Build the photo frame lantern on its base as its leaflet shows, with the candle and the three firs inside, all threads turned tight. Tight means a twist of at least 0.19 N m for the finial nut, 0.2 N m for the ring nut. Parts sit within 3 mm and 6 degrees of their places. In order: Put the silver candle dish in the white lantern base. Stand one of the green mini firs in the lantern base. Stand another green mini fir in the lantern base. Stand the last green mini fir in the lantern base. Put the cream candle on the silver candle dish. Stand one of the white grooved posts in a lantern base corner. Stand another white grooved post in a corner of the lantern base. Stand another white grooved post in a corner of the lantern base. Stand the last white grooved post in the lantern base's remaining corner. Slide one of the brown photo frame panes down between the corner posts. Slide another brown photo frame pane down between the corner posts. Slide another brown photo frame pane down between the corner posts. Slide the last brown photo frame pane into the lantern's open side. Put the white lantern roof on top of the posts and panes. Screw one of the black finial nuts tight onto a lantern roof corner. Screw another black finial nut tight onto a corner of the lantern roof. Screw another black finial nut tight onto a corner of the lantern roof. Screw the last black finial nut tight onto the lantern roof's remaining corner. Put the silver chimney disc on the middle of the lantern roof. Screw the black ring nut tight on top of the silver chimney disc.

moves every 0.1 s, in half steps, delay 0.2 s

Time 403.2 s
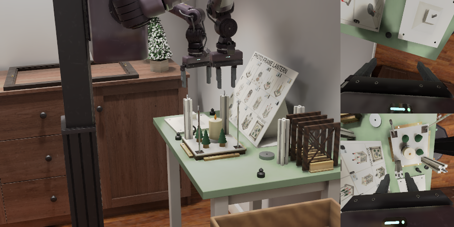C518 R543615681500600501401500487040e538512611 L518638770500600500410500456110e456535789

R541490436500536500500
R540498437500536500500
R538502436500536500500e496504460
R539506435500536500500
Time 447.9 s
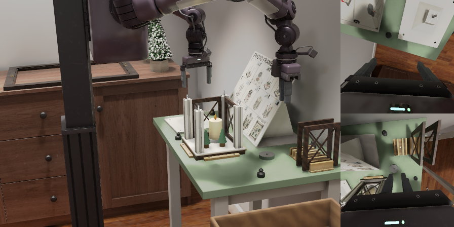C518 R589620633499600501524501403022e538521586 L519638770500600500410500456110e456535789

R560524450e514542537
R536524469
R514522487
R501514494
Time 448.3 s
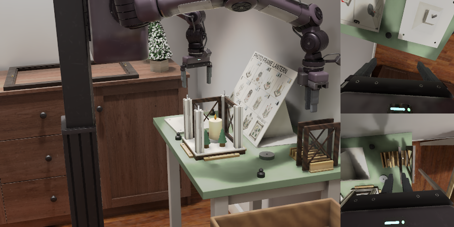C518 R605625622499600500524500403022e541528592 L519638770500600500410500456110e456535789

hold
hold
hold
hold
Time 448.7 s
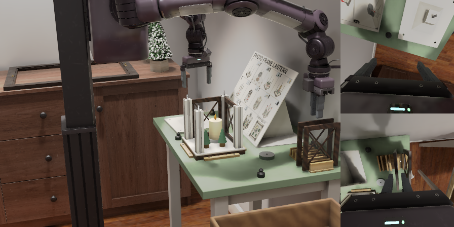C518 R606627621500600500524500403022e541530593 L519638770500600500410500456110e456535789

hold
R497498501
hold
hold
hold
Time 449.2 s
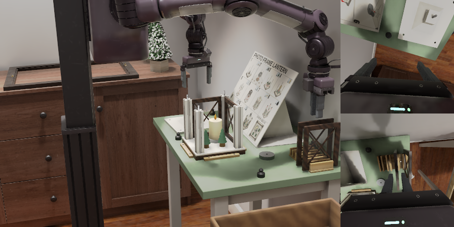C518 R606627621500600500524500403022e541530593 L519638770500600500410500456110e456535789

R496508498
R496516500500502500500
R496528498
R496534498
R495532497
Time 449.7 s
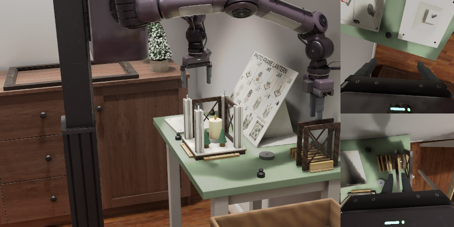C518 R606630621500600500523500403022e542532594 L519638770500600500410500456110e456535789

R497520496
R497510496
hold
hold
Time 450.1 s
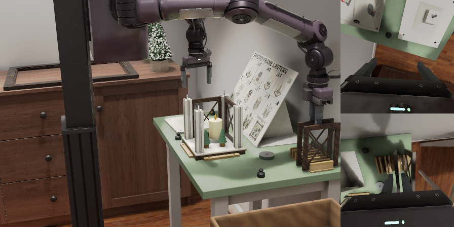C518 R606636621500600500523500403022e542535595 L519638770500600500410500456110e456535789

R496498498500500500478
hold
R496498498
hold
hold
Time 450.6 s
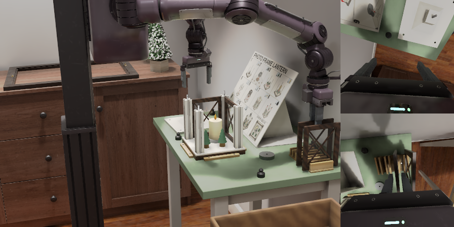C518 R606636621500600500523500403012e542535595 L519638770500600500410500456110e456535789

hold
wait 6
R496480498
R495462497
R490442497501502498500
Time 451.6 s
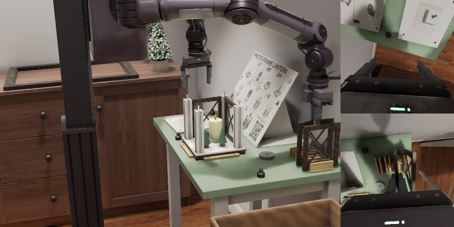C518 R606636621500600500523500403007e542534595 L519638770500600500410500456110e456535789

R480428496502506501500
R455426499502516501500
R432432500500526500500
R418438502500532500500
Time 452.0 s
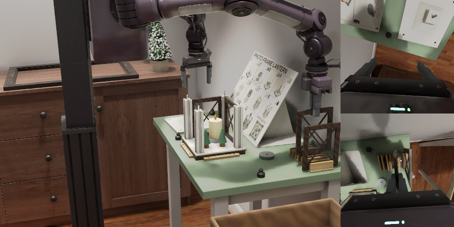C518 R603623621500600500519500402007e539525586 L519638770500600500410500456110e456535789

R411446505502536501500
R411454510501538503500e472468458
R414458513499536502500e474458473
R415462516499536502500e475462478
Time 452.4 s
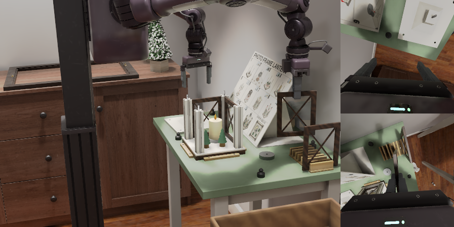C518 R585610622501600501494501400007e532518571 L519638770500600500410500456110e456535789

R414464518501538503500e478468482
R415466521501538503500e480470487
R418468522499536502500e486476493
R418470527499536502500e488472501
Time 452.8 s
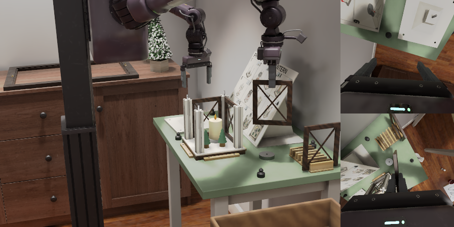C518 R567601626501600500467501406007e526511566 L519638770500600500410500456110e456535789

R420470532502536501500e488468505
R421472533502536501500e489464512
R422474536501538503500e494468520
R425476540501538503500e501478523
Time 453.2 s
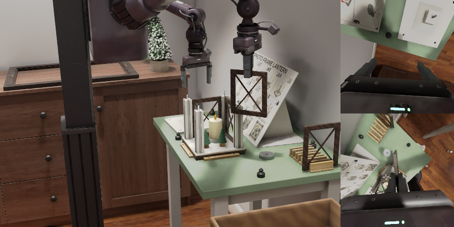C518 R549594633501600500442501418007e523504566 L519638770500600500410500456110e456535789

R426476542500536500500
R427476545500536500500
R429480549502536501500
R430482551502536501500
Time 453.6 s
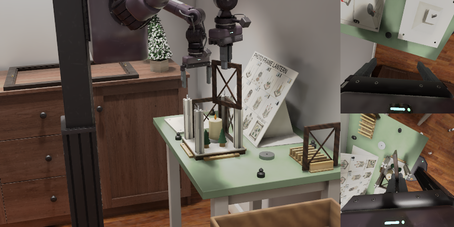C518 R533589642501600500421501438007e523499572 L519638770500600500410500456110e456535789

R432484552502536501500
R434488553501536503500e514480564
R439496552501534503500
R458510537502524501500
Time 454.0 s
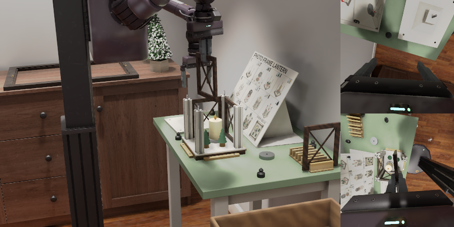C518 R518585653501600500407501462007e527495584 L519638770500600500410500456110e456535789

R477524522502512501500
R490530506
R496530498
R499520497
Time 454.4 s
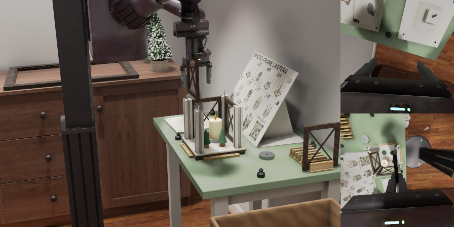C518 R510589661500600500403500476007e530496593 L518638770500600500410500456110e456535789

hold
hold
hold
R497502496
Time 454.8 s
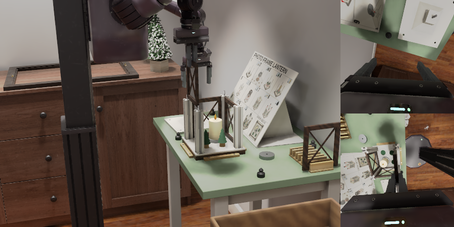C518 R510593661500600500403500476007e531497594 L519638770500600500410500456110e456535789

R498508495500502500500
R497510496
R499510497
R499510497
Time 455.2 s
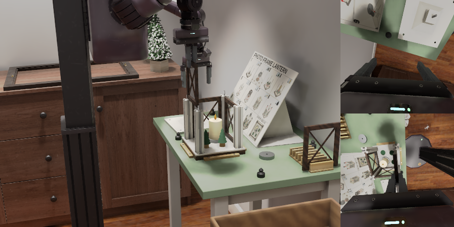C518 R510594661500600500403500477007e531498594 L519638770500600500410500456110e456535789

R496508498
R496504498
hold
hold
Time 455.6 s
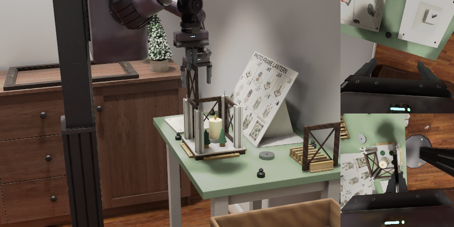C518 R510596661500600500403500477007e532499595 L519638770500600500410500456110e456535789

hold
hold
R499500497
hold
R499498497
R499498497
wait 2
R497510496
R497524496
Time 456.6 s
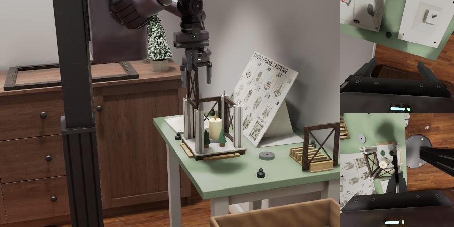C518 R510596661500600500403500477007e532499595 L519638770500600500410500456110e456535789

R499542497e511518517
R499558497e516526525
R498566499e520536526
R496570498e520542526
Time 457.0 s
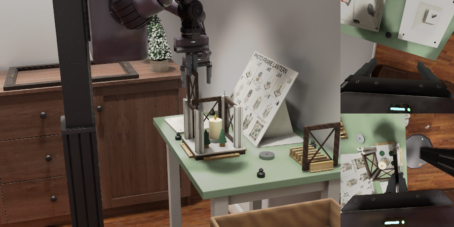C518 R510604661500600500403500477007e535504599 L519638770500600500410500456110e456535789

R497570496e518544525
R497568496e516544525
R499564497e513542523
R497556496
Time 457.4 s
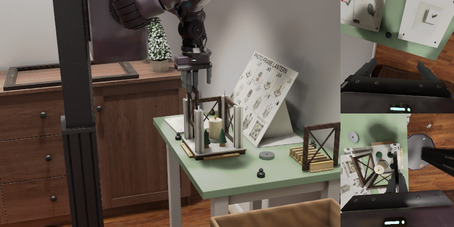C518 R510619661500600500403500477007e539513605 L519638770500600500410500456110e456535789

R499538497
R498524499
R498514499
R497508496
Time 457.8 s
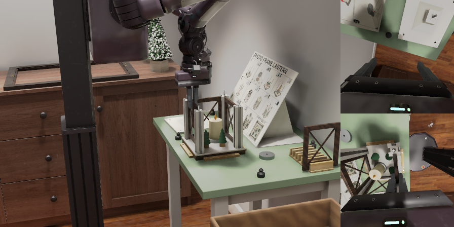C518 R510631661500600500403500477007e541520608 L519638770500600500410500456110e456535789

R497504496
hold
hold
R499500497500500500515
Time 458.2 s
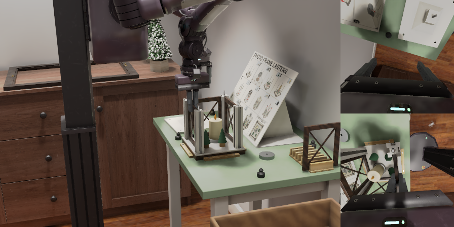C518 R510632661500600500403500477007e541521608 L519638770500600500410500456110e456535789

hold
hold
hold
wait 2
R498490499
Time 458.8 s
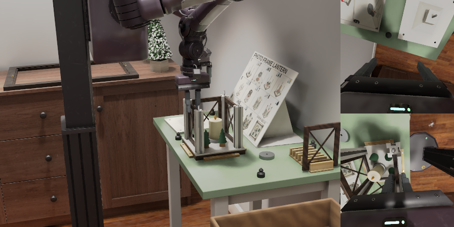C518 R510633661500600500403500477022e541521608 L519638770500600500410500456110e456535789

R498472499
R499458497
R500448496500498500500
R518452487500490500500e488458467
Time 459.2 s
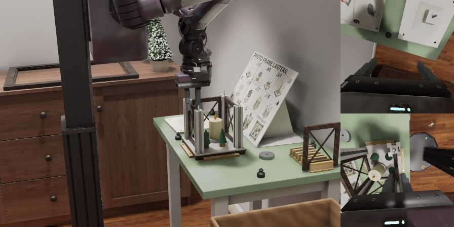C518 R510629661500600500403500477022e540517606 L519638770500600500410500456110e456535789

R544466473500478500500
R563478466500470500500
R576486459500466500500
R580490456500464500500
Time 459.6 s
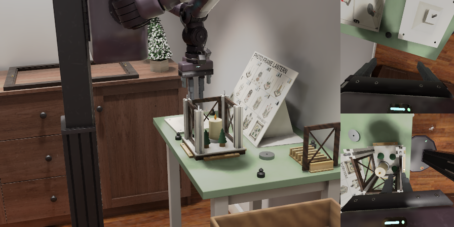C518 R517620657500600500406500466022e537510596 L518638770500600500410500456110e456535789

R580494456500462500500
R577496457498462499500e486488466
R579496458499462497500e490500468
R579496458501462498500e494518465
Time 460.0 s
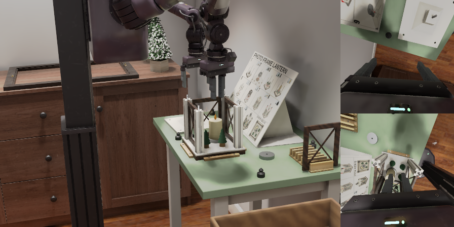C518 R535618648499600500419500441022e534508584 L519638770500600500410500456110e456535789

R579500453500462500500e496530464
R581500454500462500500e500534470
R580500456498462499500e503530481
R579502458499462497500e505526491
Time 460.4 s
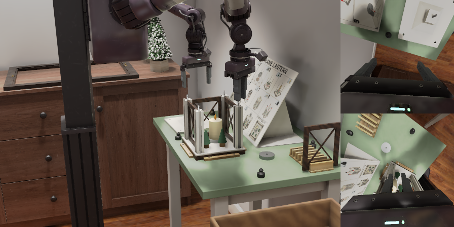C518 R553618639499600500439500420022e532513576 L519638770500600500410500456110e456535789

R577504457501462498500e505522496
R579504458500462500500e506512505
R580504456498462499500e511520513
R580504456499462497500
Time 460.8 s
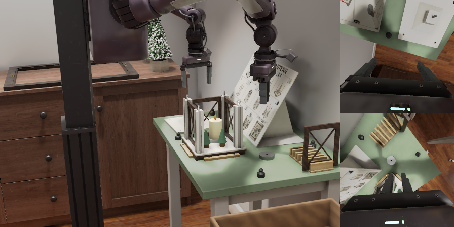C518 R571618630500600500465500406022e533517574 L519638770500600500410500456110e456535789

R577508457501462498500e515518524
R579508458500462500500e517520532
R577512457500462500500e522526543
R576514459501464498500e522530548
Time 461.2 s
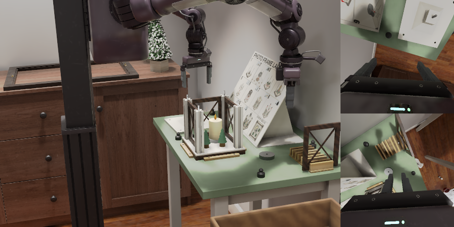C518 R590620621500600500493500400022e536521579 L519638770500600500410500456110e456535789

R571520460499466497500e523542555
R552522471499474497500e519540550
R525524486501486498500e511536535
R507518495
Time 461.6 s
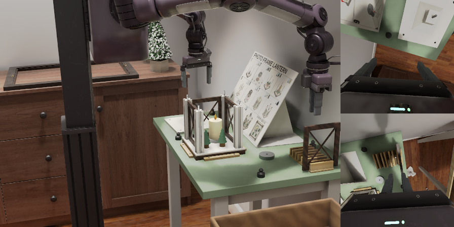C518 R606624612500600500519500402022e540528588 L519638770500600500410500456110e456534789

R497506496498498499500
hold
R496498498
hold
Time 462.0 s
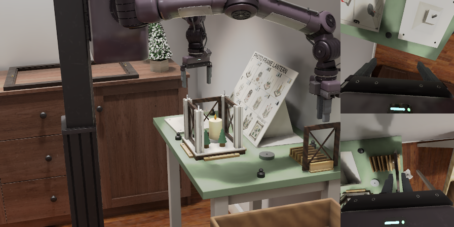C518 R609627611500600500524500403022e541531590 L519638770500600500410500456110e456535789

hold
hold
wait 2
R496508500
R496518500
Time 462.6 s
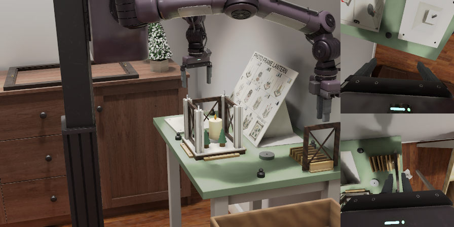C518 R609627611500600500524500403022e541531590 L519638770500600500410500456110e456535789

R496528500502502501500
R496534498
R496532498
R496520498
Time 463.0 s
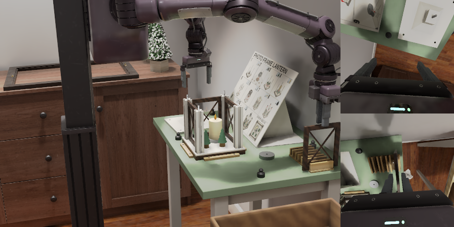C518 R608633612499600501523501403022e541535591 L519638770500600500410500456110e456535789

R496508498
hold
hold
R496498498501500498478
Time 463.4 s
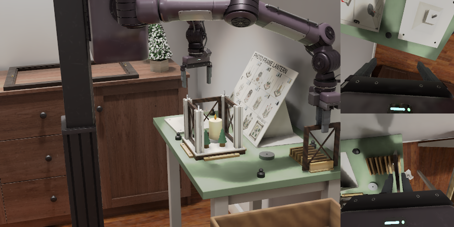C518 R608636612499600501523501403022e541537592 L519638770500600500410500456110e456535789

hold
R495498497500500500500
hold
hold
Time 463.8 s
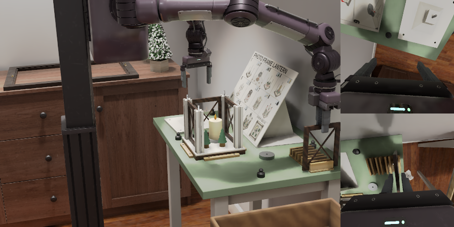C518 R608636611500600501523501403009e541536591 L519638770500600500410500456110e456535789

hold
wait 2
R496484498
R496464500
R492438503
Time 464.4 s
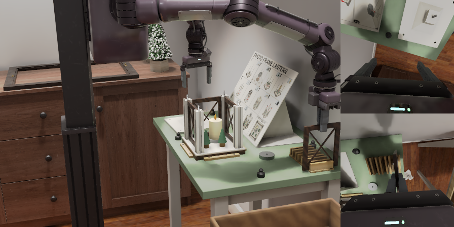C518 R608636611500600501523501403007e541536591 L519638770500600500410500456110e456535789

R481422506
R461418513
R440422525
R427430532
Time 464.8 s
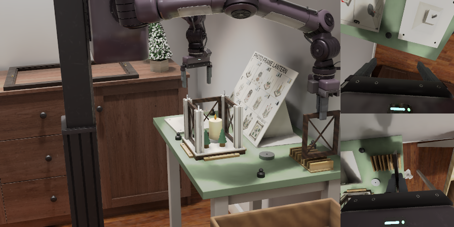C518 R606622613500600501523500403007e539526584 L519638770500600500410500456110e456535789

R421438535
R418444536e478462473
R415448537e478456482
R413454540e479456489
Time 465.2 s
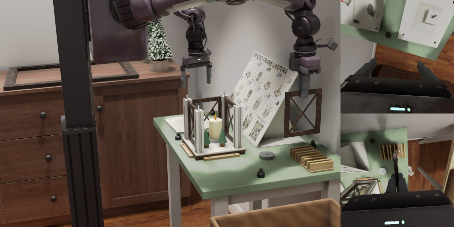C518 R590607620501600501523501403007e533517574 L519638770500600500410500456110e456535789

R412456539e481462492
R412458539500500500500e481460497
R411460541e481458501
R409462540e486466506
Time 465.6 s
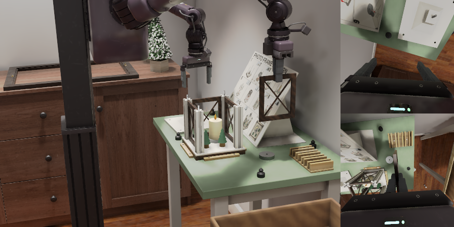C518 R571597629501600500523500403007e527507570 L519638770500600500410500456110e456535789

R408464542e485462512
R408468542e487464516
R408472542e493474517
R411480541e500482521
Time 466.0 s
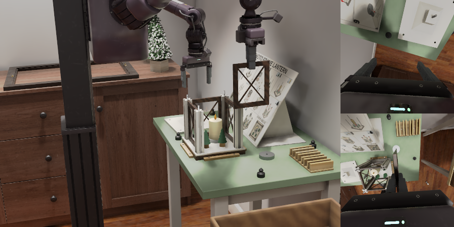C518 R551589638501600500523500403007e523499571 L519638770500600500410500456110e456535789

R418488536e504486522
R442506524
R470524514
R488534505
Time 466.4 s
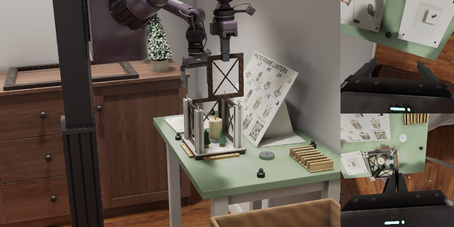C518 R533585646501600500523500403007e523496575 L519638770500600500410500456110e456535789

R496532500
R496518498
hold
hold
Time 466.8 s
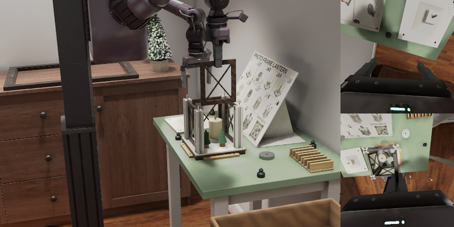C518 R531592648500600500523500403007e526499577 L519638770500600500410500456110e456535789

hold
R499500497
hold
R499502497
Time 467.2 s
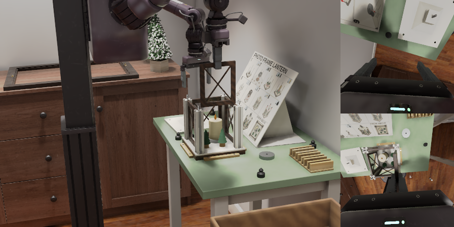C518 R531592648500600500523500403007e526499577 L518638770500600500410500456110e456535789

R499506497
R499510497
R499510497
R499510497
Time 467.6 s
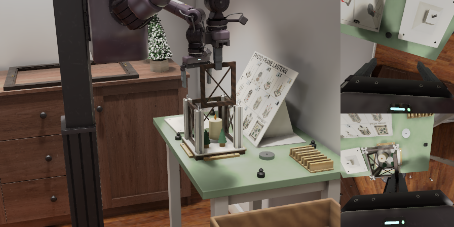C518 R531593648500600500523500403007e527499577 L519638770500600500410500456110e456535789

R499512497
R497508496
hold
hold
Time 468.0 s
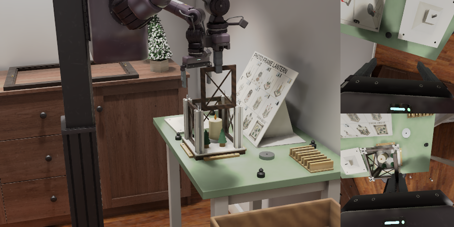C518 R531596648500600500523500403007e528501578 L519638770500600500410500456110e456535789

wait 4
R499498497
hold
hold
R499510497
R499524497
